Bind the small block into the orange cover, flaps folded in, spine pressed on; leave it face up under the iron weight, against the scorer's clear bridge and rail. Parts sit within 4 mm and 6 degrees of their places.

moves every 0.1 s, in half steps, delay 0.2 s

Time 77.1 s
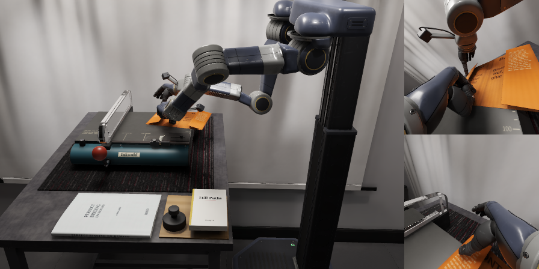C525 R449639630440580508479474594096t514492623i521606624m504606625r487607622l472604602e561629604 L467644589487589544525546415000t521456581i517448626m506457575r490460566l478461560e506560494

R502524500t501502501 Li499497500
R502524502
R498524502 Li500499500
Rt496501500
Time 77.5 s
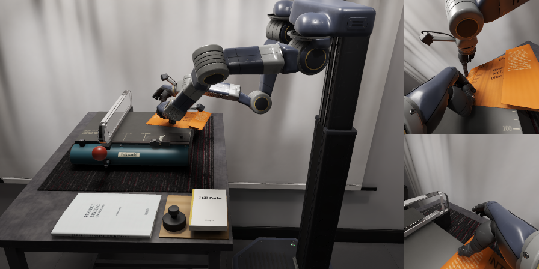C525 R449640630440579508479475595096t517492623i521606624m504606625r487607622l472604602e561628604 L467644589487589544525546415000t521456581i516447626m506457575r490460566l478461560e506560494

Rt495501500
hold
Rt493500499 Li499498500
Rt492500499
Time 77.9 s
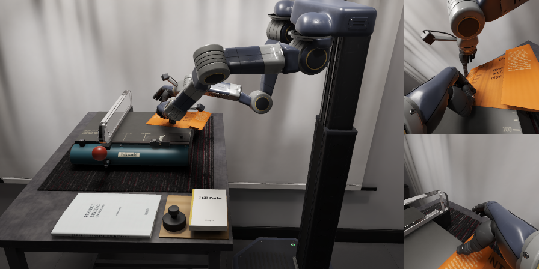C525 R449641630440580506478477595096t519493624i521606624m504606625r487607622l472604602e561629604 L467644589487589544525546415000t521456581i517449625m506457575r490460566l478461560e506560495

hold
Rt491501500
hold
Rt490502500 Li500499500
hold
Rt490501500
